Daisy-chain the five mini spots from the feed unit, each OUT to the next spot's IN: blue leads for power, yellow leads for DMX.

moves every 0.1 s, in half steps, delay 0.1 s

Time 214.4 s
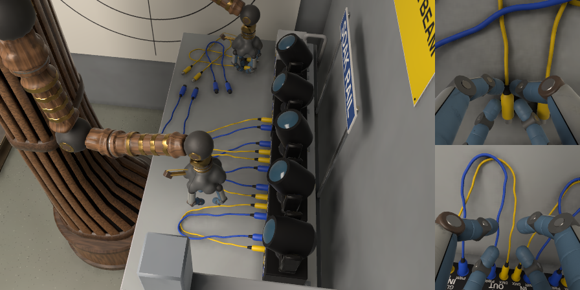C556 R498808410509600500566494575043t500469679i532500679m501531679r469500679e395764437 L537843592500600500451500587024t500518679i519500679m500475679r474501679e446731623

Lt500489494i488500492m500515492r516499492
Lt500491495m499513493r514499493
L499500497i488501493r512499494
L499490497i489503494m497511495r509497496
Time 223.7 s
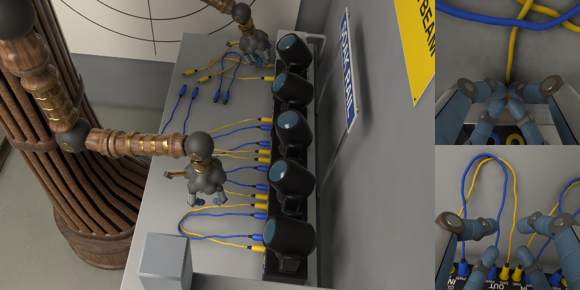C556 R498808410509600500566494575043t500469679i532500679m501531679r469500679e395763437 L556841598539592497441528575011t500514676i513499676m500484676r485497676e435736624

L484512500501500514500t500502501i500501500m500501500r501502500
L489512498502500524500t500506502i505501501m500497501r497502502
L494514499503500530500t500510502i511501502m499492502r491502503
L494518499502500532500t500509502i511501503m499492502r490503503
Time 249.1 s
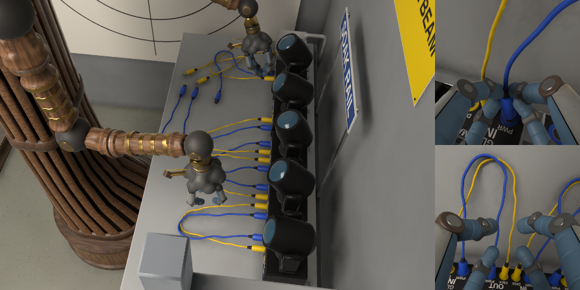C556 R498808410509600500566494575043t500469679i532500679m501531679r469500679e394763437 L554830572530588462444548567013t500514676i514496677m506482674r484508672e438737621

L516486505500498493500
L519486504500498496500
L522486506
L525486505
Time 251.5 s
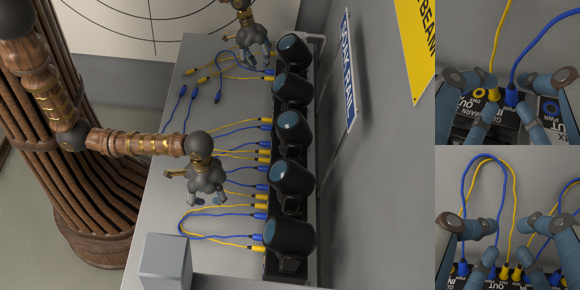C556 R498808410509600500566494575043t500469679i532500679m501531679r469500679e395764437 L548818574532591472445542572045t500532679i531500678m500468679r468500679e429737626

L444482473522546506500
L445494472519560507500
L446500470518568509500
L442504468516570507500
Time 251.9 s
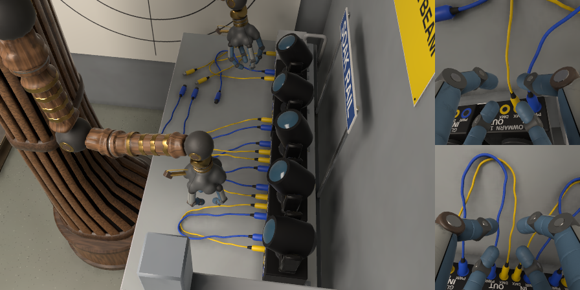C556 R498808410509600500566494575043t500469679i532500679m501531679r469500679e395764437 L536815569520596478474526593044t500532679i531500678m500469679r469500679e431730633

L441504467516570505500
L441502467515570502500
L441500467514570499500
L440502469510570499500
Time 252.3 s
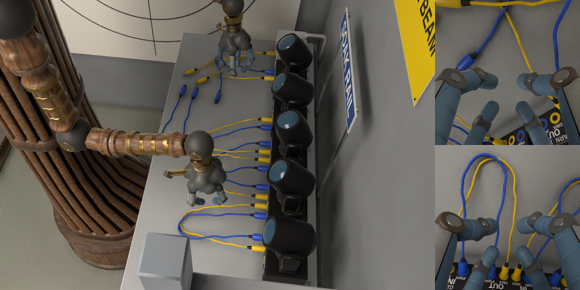C556 R498808410509600500566494575043t500469679i532500679m501531679r469500679e395764437 L523816562508598484526514596043t500532679i531500678m500469679r469500679e440721638

L441502467506570501500
L441502467502568501500
L444504469500564500500
L457504479500548500500
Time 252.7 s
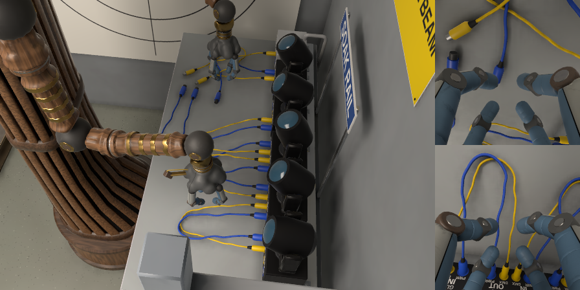C556 R498808410509600500566494575043t500469679i532500679m501531679r469500679e395764437 L510817555500599486571510570043t500532679i531500678m500469679r469500679e446713640

L471502485500530500500
L486500492499514502500
hold
L498498499500500500500
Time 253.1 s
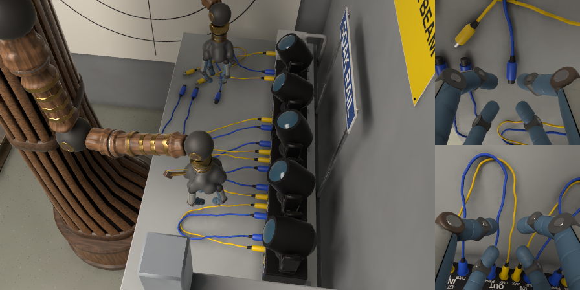C556 R498808410509600500566494575043t500469679i532500679m501531679r469500679e395764437 L505818552497599486584510554043t500532679i531500678m500469679r469500679e450710641

L498498499
L498502499
L499516497504500500500
L500532496510502499500
L504552493514504497500
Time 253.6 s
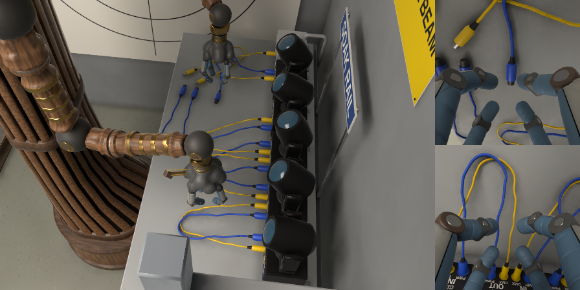C556 R498808410509600500566494575043t500469679i532500679m501531679r469500679e395764437 L505820553497599487584509554043t500532679i531500678m500469679r469500679e450710640

L507568492516504496500
L507568492515502495500
L501558494509502496500
L499544497
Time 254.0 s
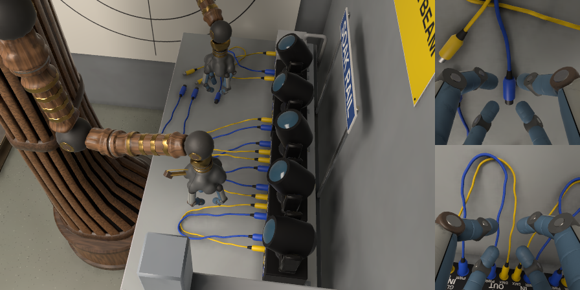C556 R498808410509600500566494575043t500469679i532500679m501531679r469500679e395764437 L507834552499600498585502552043t500532679i531500678m500469679r469500679e456716631

L497534501t500497500i498500500m500503500r502500500
L497522501501500498500t500495500i496500500m500505500r505500500
L497510498m500506499
L498504499t500495500i496500500m500506499r505500500
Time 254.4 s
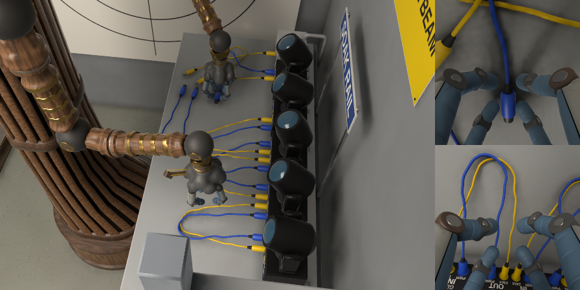C556 R498808410509600500566494575043t500469679i532500679m501531679r469500679e394764437 L507842552500600499585501552039t500529679i530500679m500471679r470500679e456720627

L498500499t500495500i496500500m500501500r499500500
Lt500495500i496500500
Lt500495500i496500500
Lt500495500i495500500
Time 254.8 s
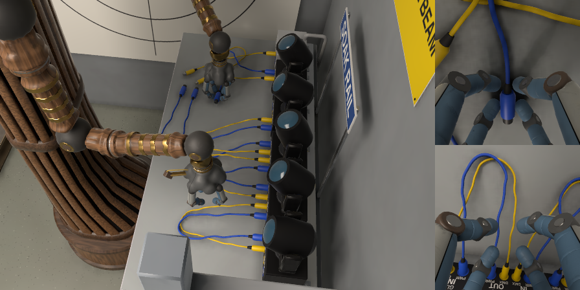C556 R498808410509600500566494575043t500469679i532500679m501531679r469500679e395764437 L507843551500600500585500552031t500523679i525500679m501473679r472501679e456720627

Lt500495500r500499500
Lt500495500i495500500
Lt500499500i495500500
Lt500501500i495500500
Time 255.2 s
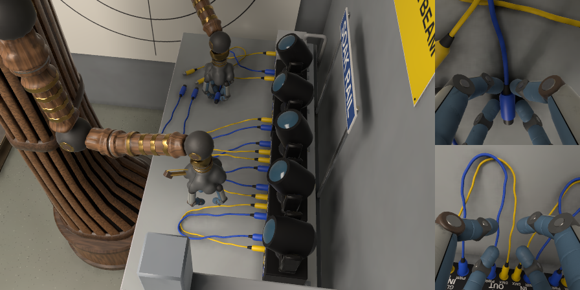C556 R498808410509600500566494575043t500469679i532500679m501531679r469500679e395764437 L507843552500600500585500552026t500518679i521500679m501472679r471501679e456720627

Lt500496498i496501497m499507497r506500498
Lt500491495i491501494m499512494r511500495
Lt500488494i487501492m499516492r516500493
Lr514499493
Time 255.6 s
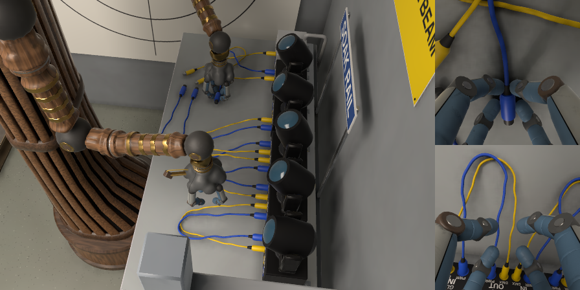C556 R498808410509600500566494575043t500469679i532500679m501531679r469500679e395764437 L507843552500600500585500552023t500517679i518499678m501474679r472501679e456720627

L498496499i487501493
L498488499
L500476500500498500500m499515493
L504458505500492500500
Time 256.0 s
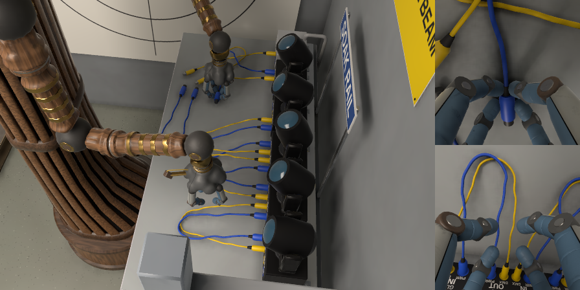C556 R498808410509600500566494575043t500469679i532500679m501531679r469500679e395764437 L507842552500600500586500552021t500515678i517498678m501474678r475502677e456720627

L509444512498484499500
L523436528498468499500
L535436542498450499500
L545444550498438496500
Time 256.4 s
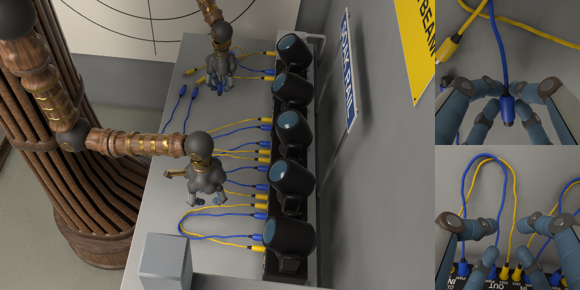C556 R498808410509600500566494575043t500469679i532500679m501531679r469500679e395764437 L510831555501600499577500563021t500515678i517498678m501475678r476502677e454716633

L551454556498432492500
L553466560500428488500
L555478561503426488500
L554488558506426485500
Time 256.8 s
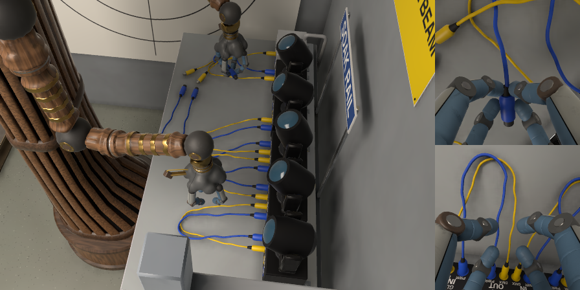C556 R498808410509600500566494575043t500469679i532500679m501531679r469500679e395764437 L521820568507600499536498593021t500515678i517498678m501475678r476502677e445718637

L554498558509428485500
L552506554514430485500
L553512552518432485500
L551522547522438487500
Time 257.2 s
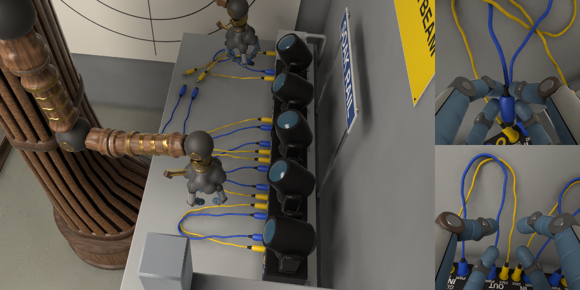C556 R498808410509600500566494575043t500469679i532500679m501531679r469500679e395764437 L534820581514598511480492598020t500515678i517498678m501475678r476502677e442725633

L549532543521444489500
L542536527517460491500
L534532513511478493500
L524520503507490497500
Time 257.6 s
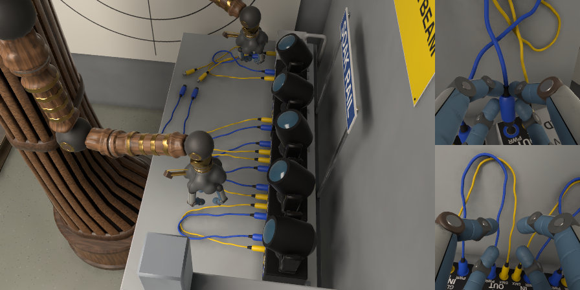C556 R498808410509600500566494575043t500469679i532500679m501531679r469500679e395764437 L545826592512595529441483579020t500515678i517498678m501475678r476502677e449731621

L513510498
L505504496501502498500
hold
hold
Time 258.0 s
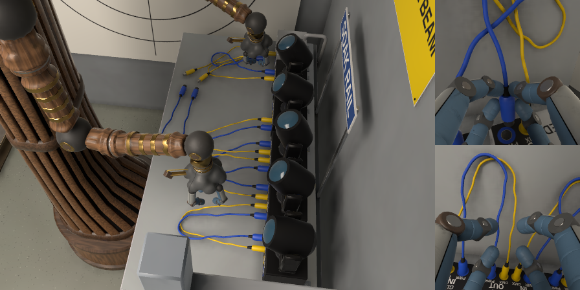C556 R498808410509600500566494575043t500469679i532500679m501531679r469500679e394764437 L549830593512594532437482576020t500515678i517498678m501475678r476502677e453731617

hold
L509498493499502497500e516492496
L520500491e522492490
L523498493499500497500e523494486
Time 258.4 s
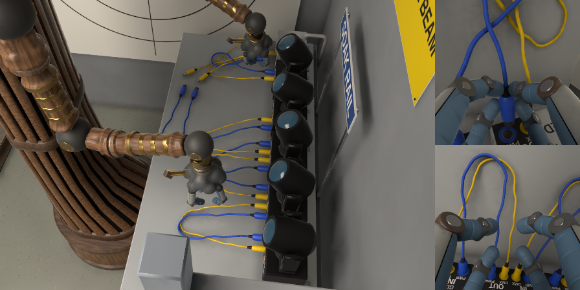C556 R498808410509600500566494575043t500469679i532500679m501531679r469500679e394764437 L550830592513594532438483576020t500515678i517498678m501475678r476502677e454730617

L519498495
L515496498
L511498497
L508496498
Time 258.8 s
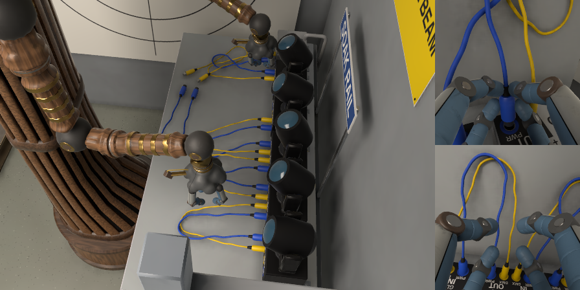C556 R498808410509600500566494575043t500469679i532500679m501531679r469500679e394764437 L555830591514594532438483576020t500515678i517498678m501475678r476502677e458729615

L507496497
L507498497
L508498498
hold
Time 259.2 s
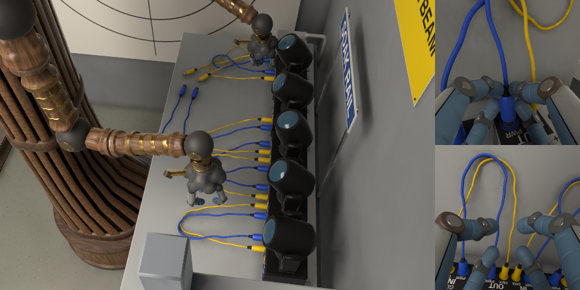C556 R498808410509600500566494575043t500469679i532500679m501531679r469500679e394764437 L557830591514594532438484576019t500515678i517498678m503476678r476503677e459729614

hold
L503498499500504488500t500488493i483502490m497517491r515497492
L502498501497508477500t500478485i470502479m497531480r529497482
L500496500496508475500t500469477i458502466m497542468r540497470
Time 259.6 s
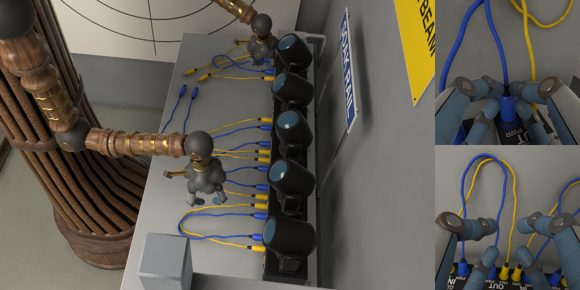C556 R498808410509600500566494575043t500469679i532500679m501531679r469500679e395764437 L557831591518593531439486578019t500516678i517498678m503477677r476503677e457730615

L500494500498508473500t500469477i459502466
L504492498498508473500i459503466m494541468r532493476
L507490497498508476500r528491480
L512486496i460505466r527490480
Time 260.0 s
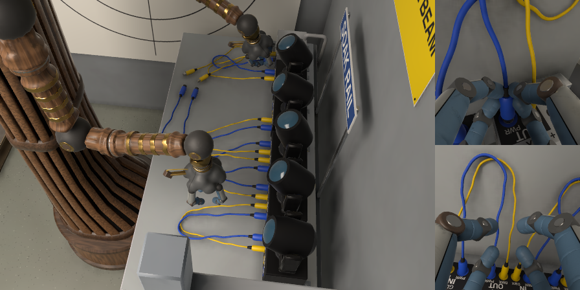C556 R498807411509600500566494575043t500469679i532500679m501531679r469500679e395764437 L557831592536589528441498581014t500514677i515497676m507480676r485507672e445734619

L516484496500502493500i460503467m493539469r531493476
L519486495
L524484495499502495500
L526482495e518490501
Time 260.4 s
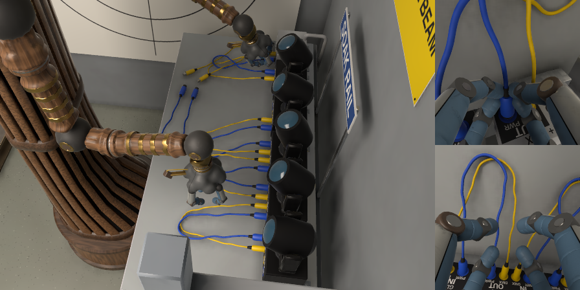C556 R498808411509600500566494575043t500469679i532500679m501531679r469500679e395764437 L558830591540588527443501582013t500514677i515497676m508482676r486508672e443735620

L531484495
L534486494
L535486495
hold
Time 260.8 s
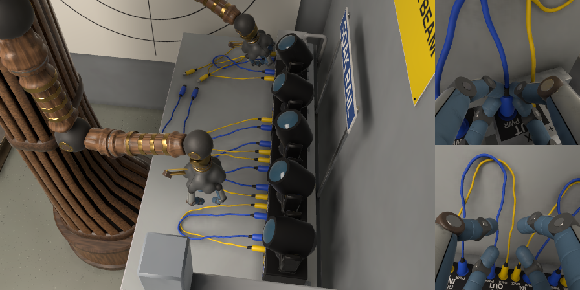C556 R498807411509600500566494575043t500469679i532500679m501531679r469500679e395764437 L558830591539588527443501582012t500515677i516499676m509484675r486510672e445734620

hold
L525486496
L521484496
L522484494
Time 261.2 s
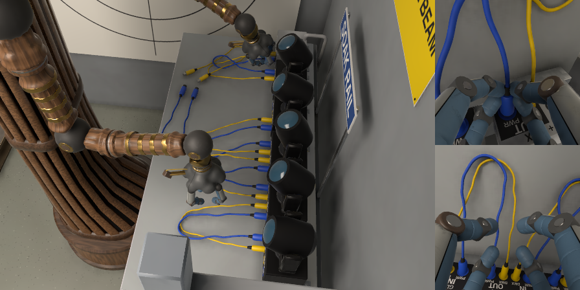C556 R498807411509600500566494575043t500469679i532500679m501531679r469500679e395764436 L559829591539588527443501582011t500515678i516499676m509485674r486510672e445734620

L520486493
L526486492
L527488493
L527488493
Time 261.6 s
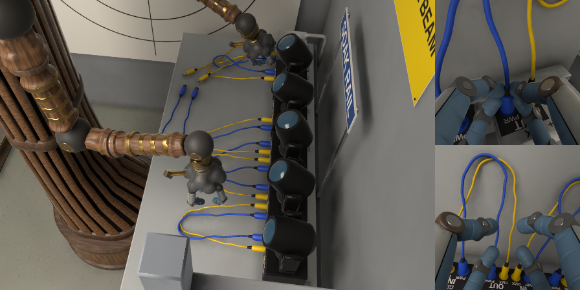C556 R498807411509600500566494575043t500469679i532500679m501531679r469500679e395764436 L559828591540588527443501582011t500515678i516499676m509485674r487511672e446733620

hold
hold
L514492497t500483490i477501486m496519488r516496490
L503494499t500499500i499500500m500501500r501500500
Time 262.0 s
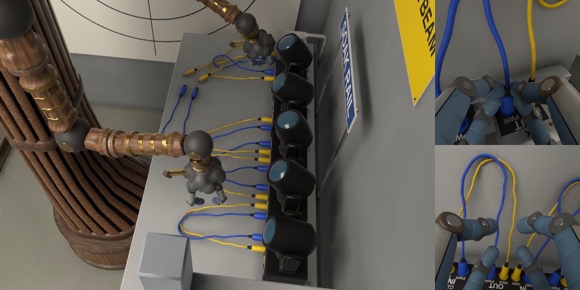C556 R498807411509600500566494575043t500469679i532500679m501531679r469500679e395764436 L559828591539588527443501582011t500515678i516499676m509485674r487511672e446733620

L498496499t500501500i501500500m500499500r499500500
L496500500t500501500i501500500m500498500r498500500
L494502499t500501498i501499499m499498499r498499499
L494500499t500498498i498500499m500501499r501499499
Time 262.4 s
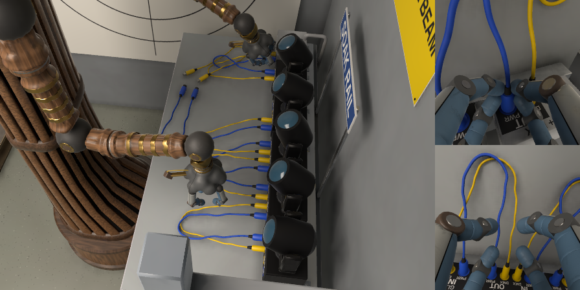C556 R498808410509600500566494575043t500469679i532500679m501531679r469500679e395764437 L559828590542587526444502583016t500518679i518499677m510483675r485511673e444734621

L490492497t500504499i504500499m499495500r495499500
L484480495t500514500i514501501m496486503r483496504
L473464498493500503500t500518501i518501502m493484504r481492506
L462450501487500506500t500506501i507501502m493493503r491492505
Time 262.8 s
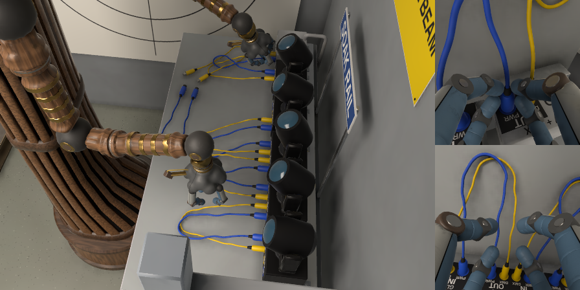C556 R498808410509600500566494575043t500469679i532500679m501531679r469500679e395764437 L558827590543587526444503583025t500523677i521499676m508479675r480510673e441734622

L451446508482508510500m495499502r499494503e467472552
L442450512477518514500
L434468509484538516500r503498501
L431486503489558514500
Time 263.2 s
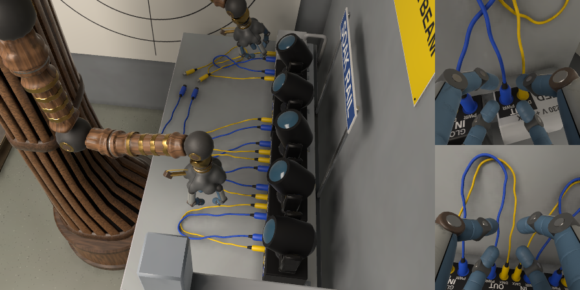C556 R498808410509600500566494575043t500469679i532500679m501531679r469500679e394764437 L547817591538592512449510585039t500529678i529500678m501471678r470501678e432729633

L428498499494570515500m499500500r501499500
L428500496497576517500i500500501
L426502495500576516500
L427502494501576514500
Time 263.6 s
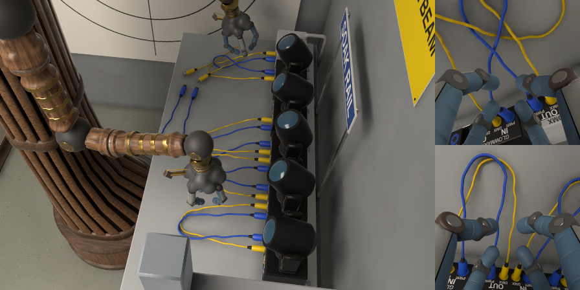C556 R498808410509600500566494575043t500469679i532500679m501531679r469500679e395764437 L531816591528596492494510599039t500529678i529500678m500471678r472500679e427715648

L427502494502578515500
L426500495505578515500
L427500494507576511500
L425500493507576509500
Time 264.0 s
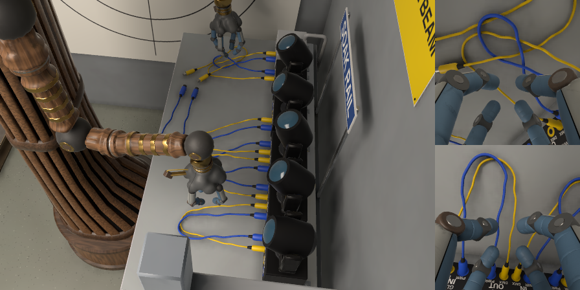C556 R498808410509600500566494575043t500469679i532500679m501531679r469500679e395764437 L515817590510598483549510587039t500529678i529500679m500471678r472500679e432699655

L425498490505578508500
L425498493504578505500
L427498494503576502500
L425500493502576501500
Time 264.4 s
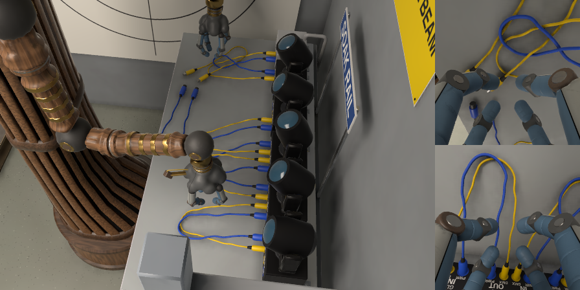C556 R498808410509600500566494575043t500469679i532500679m501531679r469500679e395764437 L498817588497599486589509545039t500529678i529500679m500471678r472500679e438689658

L428504492501574503500e514484499
L432506492501568503500e497502501
L448506494501552503500e500502500
L466504494500534500500e511494497
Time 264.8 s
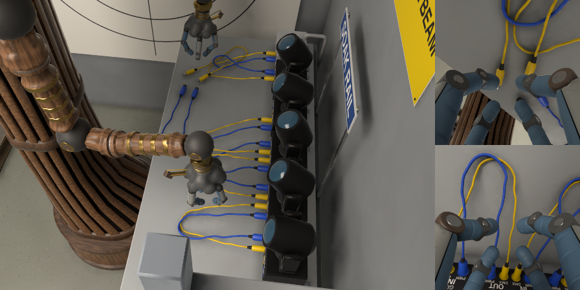C556 R498808410509600500566494575043t500469679i532500679m501531679r469500679e395764437 L483818587490599491599509491039t500529678i529500679m500471678r472500679e439684659

L483502497500516500500
L495500497
hold
hold
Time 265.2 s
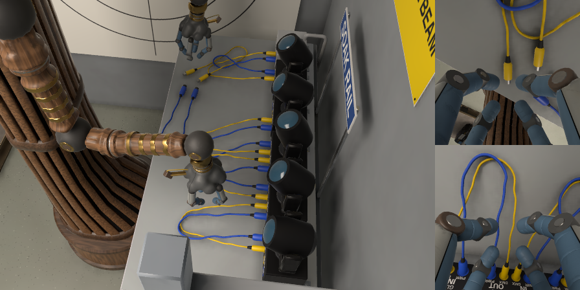C556 R498808410509600500566494575043t500469679i532500679m501531679r469500679e395764437 L478819587488599493596509475039t500529678i529500679m500471678r472500679e441684658

L497514498502500497500
L495534497504500493500
L493556496507498488500
L495570497509498485500e478568482
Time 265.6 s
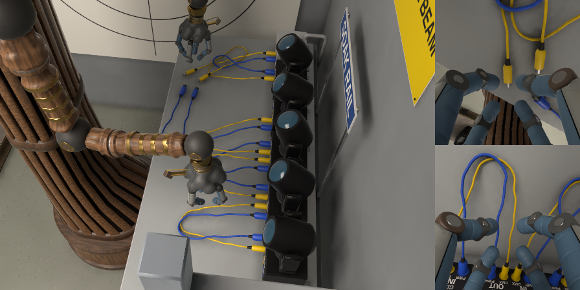C556 R498808410509600500566494575043t500469679i532500679m501531679r469500679e395764437 L478823586490599494597508475039t500529678i529500679m500471678r472500679e440687657

L495570497508498486500e455582482
L497558498506500490500e453576481
L497546498503500495500e475550483
L497534498t500498500i496500499m500502500r502500500
